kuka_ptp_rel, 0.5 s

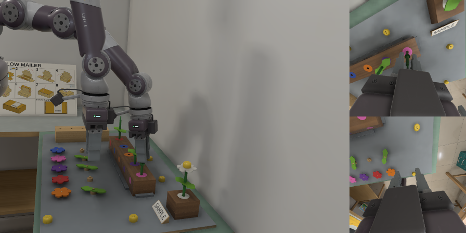R joints 9 26 32 110 -1 13 -9, 372 -241 183, 0 0 -100, 0 -100 0, 40. L joints -34 75 7 48 0 42 1, 538 -133 120, 11 -7 -99, -55 -83 0, 22. Torso joints 862. Base. Camera 268 -1025 491, 36 90 -25, 93 -35 10

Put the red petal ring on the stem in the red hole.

R: PTP_REL {A1 0.00, A2 -0.05, A3 0.01, A4 0.06, A5 0.01, A6 -0.03, A7 -0.02}
L: PTP_REL {A1 -0.57, A2 -12.55, A3 3.24, A4 10.55, A5 -0.54, A6 -0.91, A7 1.45}
